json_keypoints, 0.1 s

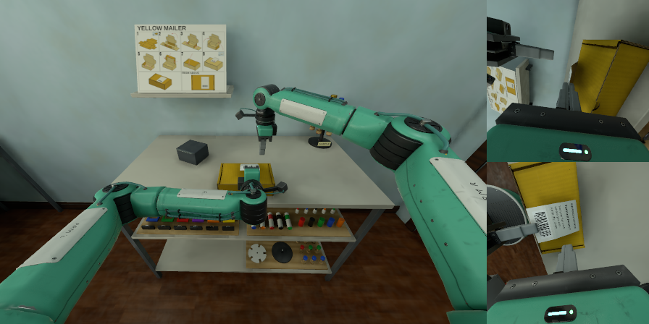R 699 -76 957, 0 1 -100, 100 0 0, 0. L 629 -28 916, 98 0 -19, -19 0 -98, 0. Base. Head 0 35. Camera 144 0 1297, 82 0 -58, 0 -100 0
{"right": {"points": [699.8, -76.3, 1076.7, 689.4, -75.6, 956.7, 709.4, -75.5, 956.6]}, "left": {"points": [511.4, -27.3, 939.0, 627.2, -27.7, 905.9, 631.1, -27.7, 925.5]}, "base": [0.0, 0.0, 0.000], "head": [-0.001, 0.610]}

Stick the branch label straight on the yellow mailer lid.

{"right": {"points": [705.6, -55.5, 1063.7, 695.6, -54.7, 943.7, 715.6, -54.6, 943.7]}, "left": {"points": [507.4, -27.2, 926.0, 623.2, -27.8, 892.9, 627.1, -27.7, 912.5]}, "base": [0.2, 0.0, 0.000], "head": [-0.004, 0.611]}
